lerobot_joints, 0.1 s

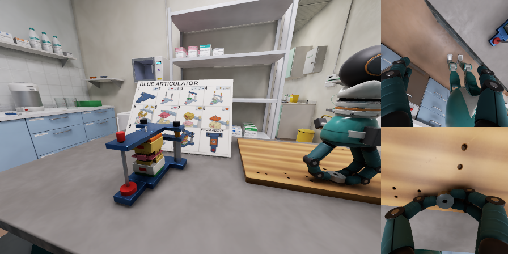R joints 61 113 -76 129 -88 58 -28, 288 -435 18, 0 1 -100, -49 -87 0, 21, tips 0 -20 128, 12 18 130, -12 18 130. L joints 104 78 -66 115 -69 98 -27, 398 227 232, 0 0 -100, 0 -100 0, 126, tips 0 75 145, 12 -74 147, -12 -74 147. Torso joints 467. Base. Head -24 14. Camera 193 -38 206, 88 -39 -25, -41 -91 0
{"right_j1.pos": 61.5, "right_j2.pos": 113.2, "right_j3.pos": -75.7, "right_j4.pos": 128.7, "right_j5.pos": -88.0, "right_j6.pos": 57.6, "right_j7.pos": -28.2, "right_grip.pos": 17, "right_thumb_x.pos": 0.0, "right_thumb_y.pos": -20.3, "right_thumb_z.pos": 128.4, "right_index_x.pos": 11.5, "right_index_y.pos": 18.0, "right_index_z.pos": 130.3, "right_middle_x.pos": -11.5, "right_middle_y.pos": 17.6, "right_middle_z.pos": 130.2, "left_j1.pos": 104.0, "left_j2.pos": 78.2, "left_j3.pos": -66.2, "left_j4.pos": 115.2, "left_j5.pos": -69.0, "left_j6.pos": 97.8, "left_j7.pos": -27.1, "left_grip.pos": 100, "left_thumb_x.pos": 0.0, "left_thumb_y.pos": 75.1, "left_thumb_z.pos": 145.4, "left_index_x.pos": 11.5, "left_index_y.pos": -74.1, "left_index_z.pos": 146.5, "left_middle_x.pos": -11.5, "left_middle_y.pos": -74.1, "left_middle_z.pos": 146.5, "t1.pos": 467.2, "forward.pos": 0.0, "left.pos": 0.0, "turn_left.pos": 0.0, "pan.pos": -24.0, "tilt.pos": 14.3}

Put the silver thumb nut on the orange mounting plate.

{"right_j1.pos": 61.6, "right_j2.pos": 113.4, "right_j3.pos": -75.5, "right_j4.pos": 128.8, "right_j5.pos": -87.7, "right_j6.pos": 57.8, "right_j7.pos": -28.4, "right_grip.pos": 5, "right_thumb_x.pos": 0.0, "right_thumb_y.pos": -14.8, "right_thumb_z.pos": 126.2, "right_index_x.pos": 11.5, "right_index_y.pos": 13.6, "right_index_z.pos": 128.8, "right_middle_x.pos": -11.5, "right_middle_y.pos": 12.3, "right_middle_z.pos": 128.1, "left_j1.pos": 104.0, "left_j2.pos": 78.2, "left_j3.pos": -66.2, "left_j4.pos": 115.2, "left_j5.pos": -69.0, "left_j6.pos": 97.8, "left_j7.pos": -27.1, "left_grip.pos": 100, "left_thumb_x.pos": 0.0, "left_thumb_y.pos": 75.1, "left_thumb_z.pos": 145.4, "left_index_x.pos": 11.5, "left_index_y.pos": -74.1, "left_index_z.pos": 146.5, "left_middle_x.pos": -11.5, "left_middle_y.pos": -74.1, "left_middle_z.pos": 146.5, "t1.pos": 467.2, "forward.pos": -0.1, "left.pos": 0.1, "turn_left.pos": 0.0, "pan.pos": -24.0, "tilt.pos": 14.3}
